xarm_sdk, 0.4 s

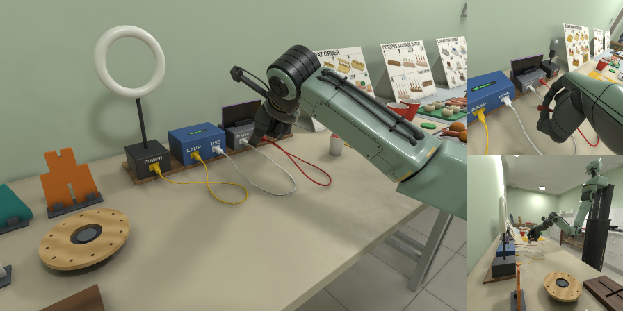R 713 89 98, 38 18 -91, 47 -88 2, 0, tips 23 41 128, 26 67 131, 8 54 75, -13 51 67. Camera 228 492 378, 74 -50 -45, -57 -82 -1
arm.set_servo_cartesian([713.1, 89.0, 98.1, 178.9, -24.8, 28.3])
arm.set_gripper_position(0)
arm.move_thumb(22.6, 41.4, 128.1)
arm.move_index(26.4, 66.8, 131.1)
arm.move_middle(7.9, 53.8, 75.2)
arm.move_ring(-13.4, 51.3, 67.3)

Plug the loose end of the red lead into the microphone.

arm.set_servo_cartesian([753.5, -26.6, 75.3, 178.3, -23.9, 11.6])
arm.move_thumb(24.1, 51.6, 123.8)
arm.move_index(27.0, 56.4, 124.8)
arm.move_middle(7.9, 53.8, 75.1)
arm.move_ring(-13.4, 50.9, 67.7)
